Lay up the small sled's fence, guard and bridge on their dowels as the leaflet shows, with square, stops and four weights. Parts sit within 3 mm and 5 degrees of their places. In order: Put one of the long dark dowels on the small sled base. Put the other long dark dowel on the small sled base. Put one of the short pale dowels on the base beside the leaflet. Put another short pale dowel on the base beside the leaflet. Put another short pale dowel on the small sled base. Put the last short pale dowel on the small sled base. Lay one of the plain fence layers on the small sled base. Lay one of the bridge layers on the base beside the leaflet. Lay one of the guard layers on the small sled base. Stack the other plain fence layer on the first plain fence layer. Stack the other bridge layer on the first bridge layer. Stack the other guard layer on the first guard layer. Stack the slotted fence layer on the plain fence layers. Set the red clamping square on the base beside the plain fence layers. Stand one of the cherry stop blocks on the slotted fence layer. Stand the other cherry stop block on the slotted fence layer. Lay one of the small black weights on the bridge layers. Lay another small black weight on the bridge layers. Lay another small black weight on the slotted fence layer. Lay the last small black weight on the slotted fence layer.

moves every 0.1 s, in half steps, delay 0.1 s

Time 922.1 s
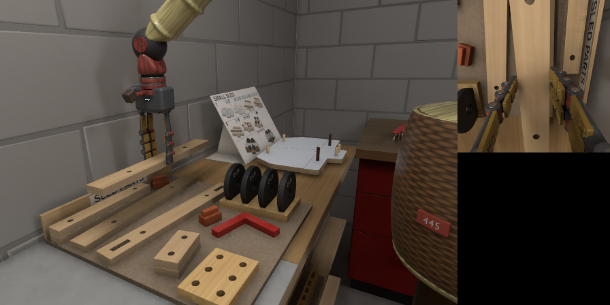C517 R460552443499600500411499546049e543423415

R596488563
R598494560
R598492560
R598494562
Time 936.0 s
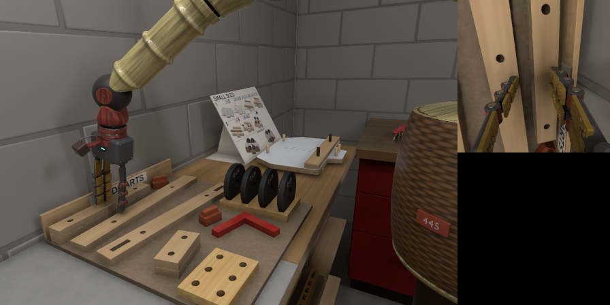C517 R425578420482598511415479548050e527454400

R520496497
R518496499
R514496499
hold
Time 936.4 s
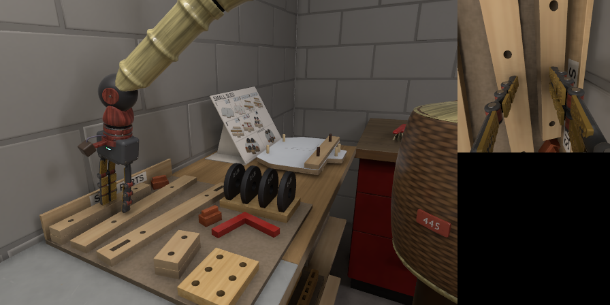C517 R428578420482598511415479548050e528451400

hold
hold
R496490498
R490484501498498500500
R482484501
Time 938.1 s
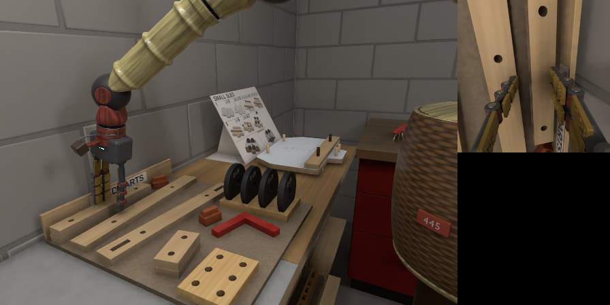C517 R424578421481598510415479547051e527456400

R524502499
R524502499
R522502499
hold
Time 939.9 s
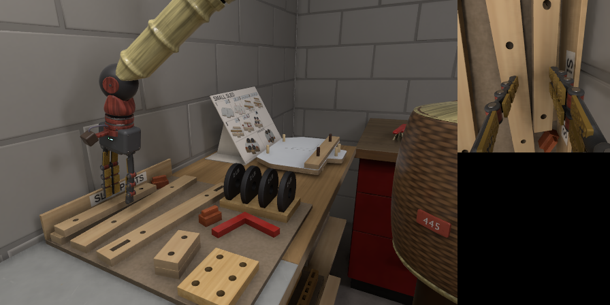C517 R430571426489599506414487549048e528450404

R509480556489504481500
R509482546491502484500
R507488526
R506492508498500498500
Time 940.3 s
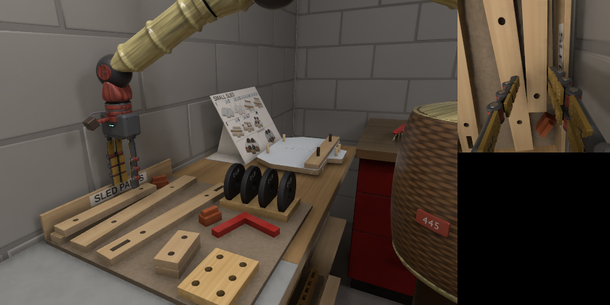C517 R431568436500600500414500551047e527459411

hold
hold
hold
hold
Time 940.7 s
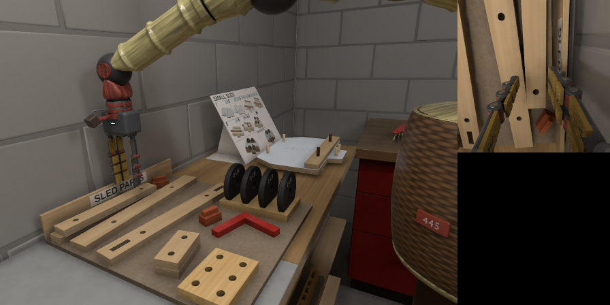C517 R431568436500600499414500551047e527460412

hold
R506494500
hold
hold
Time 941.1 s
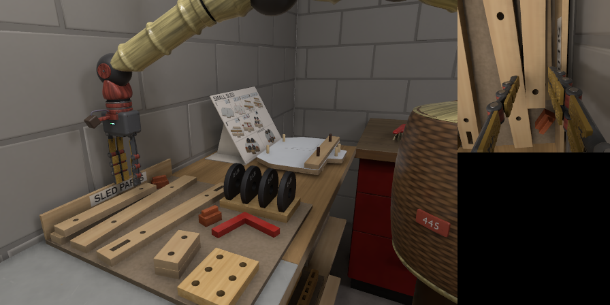C517 R431568436500600499414500551047e527459412

hold
R504514498502502500500
R502532496502502498500
R504540496
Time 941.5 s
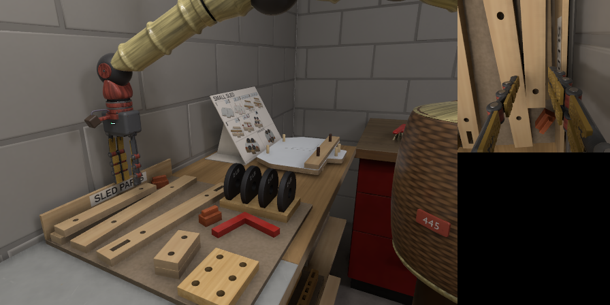C517 R431570436500600500415500552047e526463411

R502534496
R504526498
R506522498
hold
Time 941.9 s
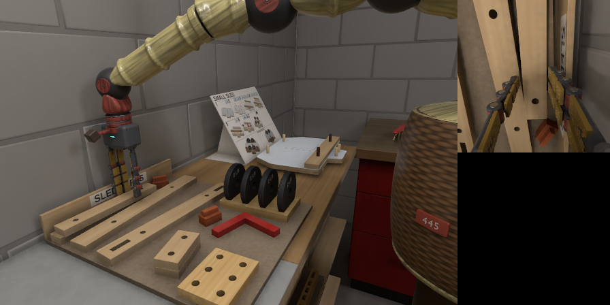C517 R431578436501600500415501552047e525470412

R506500498
hold
hold
hold
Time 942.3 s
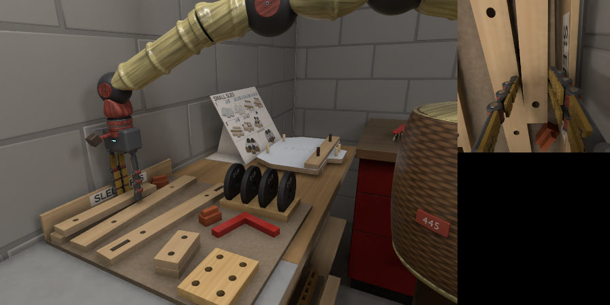C517 R431579436501600500415501552047e525470411

hold
R506494498
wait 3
R506494498500502500460
R506494498500502500460
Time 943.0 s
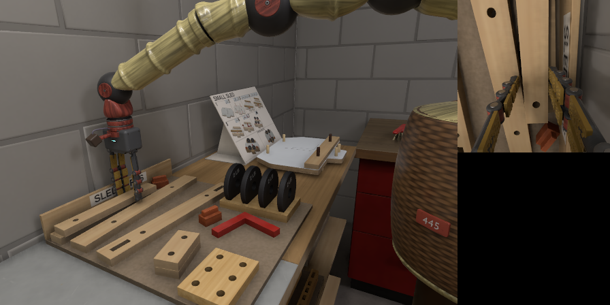C517 R431579436501600500415501553047e525470411

R506496498500500502460
hold
hold
R504494498500500500460
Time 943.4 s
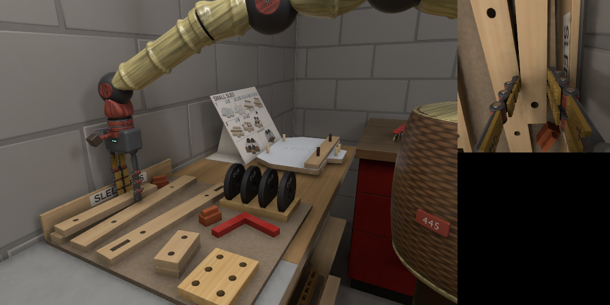C517 R431579436500600500415500553040e526469411

hold
hold
hold
hold
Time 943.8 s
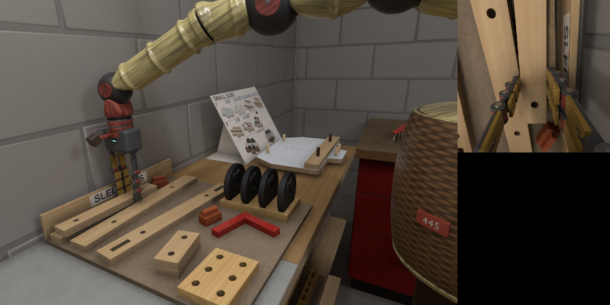C517 R431579435501600500415501553039e525469411

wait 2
R506470498
R510444501
R527428516
R556440535
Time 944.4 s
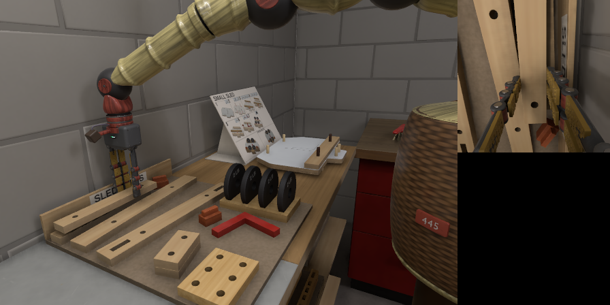C517 R432571437500600501415500552039e527460412

R579460554
R592478563
R598492566500500498500
R596494565
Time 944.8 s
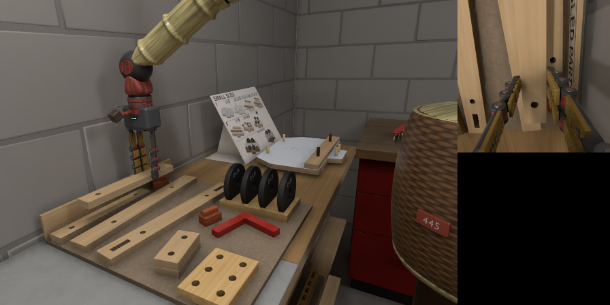C517 R450566449500600500415500552039e535442419

R594492565
R594492567500498498500
R594490571
R592492573
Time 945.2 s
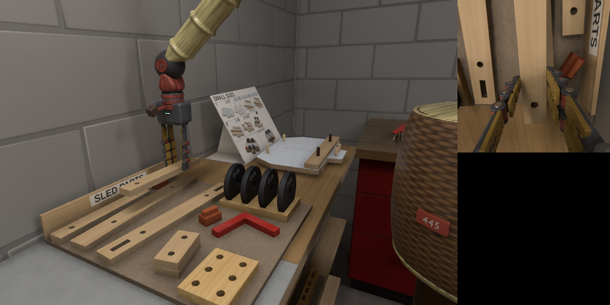C517 R466566461500600500414500552039e544433427

R590490573
R588492575
R588492575
R587492577
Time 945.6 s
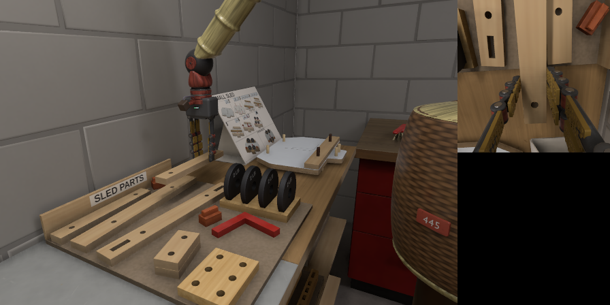C517 R484565477501600500414501552039e553427436

R585490579502498500500
R585492579
R583490581
R581492581
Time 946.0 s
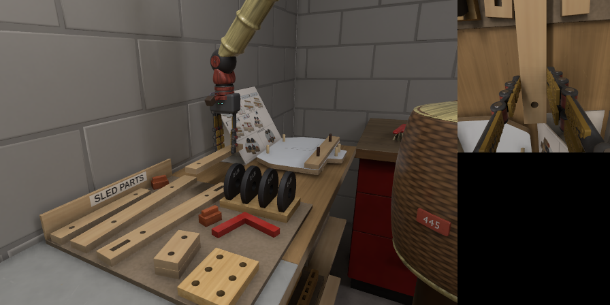C517 R501564493500600500414500551039e563424445

R579492584
R577492586
R577492588
R577492588500498500500
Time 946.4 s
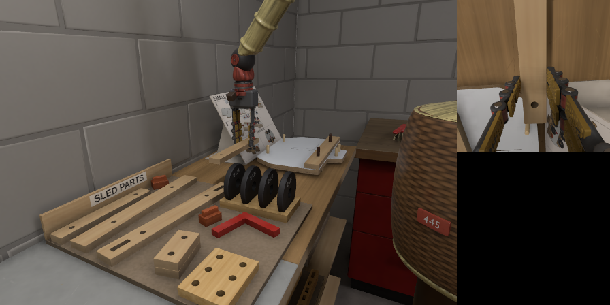C517 R517564511500600500414500551039e571425454

R575490588
R571490590
R569492590
R569492592
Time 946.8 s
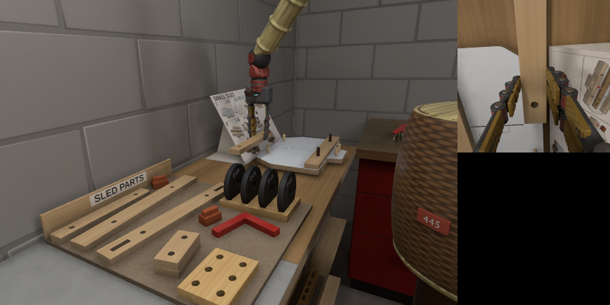C517 R532563530500600499413501550039e580429464

R567492592
R566492594
R564492594502498500500
R564492594
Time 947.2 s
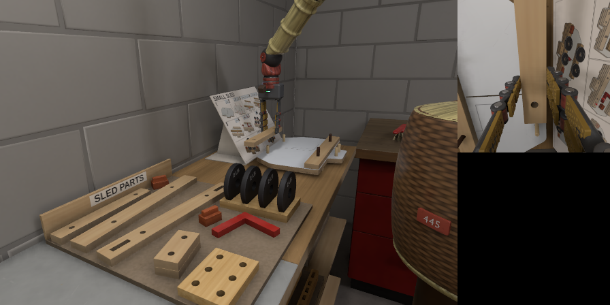C517 R545562550501600499413501550039e587436473

R562496595
R559506589
R544526564
R524540535
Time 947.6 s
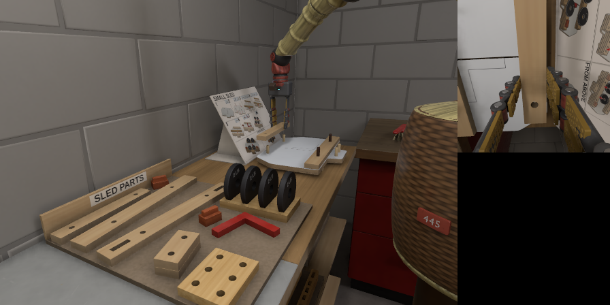C517 R557563569501600499413501549039e594449482

R509530510
hold
R500494496
hold
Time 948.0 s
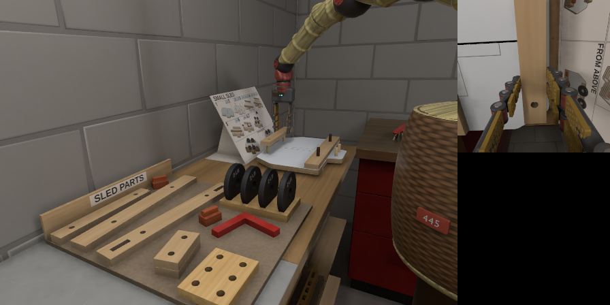C517 R559568572501600501413500549039e594453483

R502500496
R498504500498498502500
R496508500
R496510500
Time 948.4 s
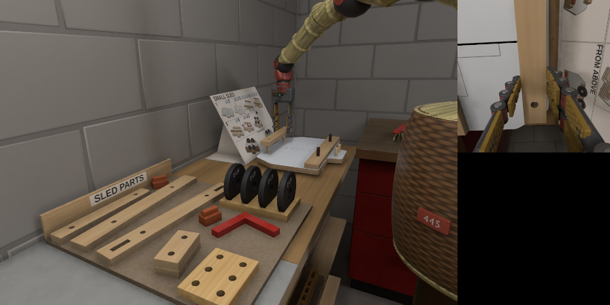C517 R558570572500600500412500548039e594455484

R498510498
R500508498
R502506498
R502502498
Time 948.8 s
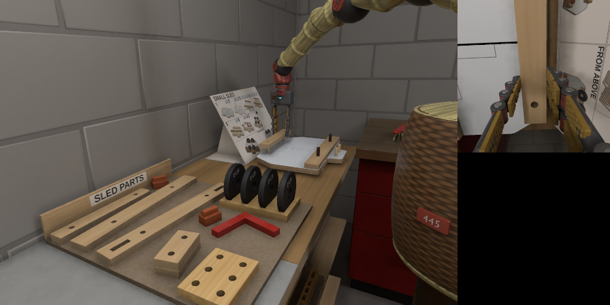C517 R557573573500600500412500548039e593458484

R504500496498500500500
hold
hold
hold
